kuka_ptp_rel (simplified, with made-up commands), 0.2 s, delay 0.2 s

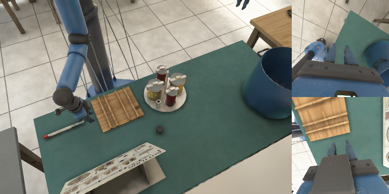R joints 58 -9 102 14 -100 -114, 268 -415 119, 14 24 -96, 84 -54 -1, 32. L joints 35 49 51 0 -100 -139, 589 568 307, 0 0 -100, 97 -25 0, 28. Torso joints 816. Base. Camera 765 -653 1013, -32 45 -83, 82 57 0

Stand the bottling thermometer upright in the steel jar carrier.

R: PTP_REL {A1 7.84, A2 4.54, A3 -7.38, A4 -0.03, A5 -0.77, A6 -8.37}
L: PTP_REL {A1 0.01, A2 -0.03, A3 0.06, A4 0.01, A5 -0.03, A6 -0.01}
